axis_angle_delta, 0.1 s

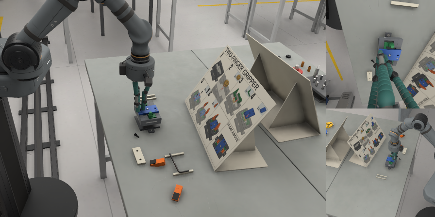R 527 -41 78, 0 0 -100, 44 90 0, 12. Base. Camera 571 -1046 777, 4 82 -57, 100 -1 6

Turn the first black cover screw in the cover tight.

position: 0.0 0.0 0.0; rotation: 0.00 0.00 -1.00 27.8; gripper: 0.0
base: 0.0 0.0 0.0
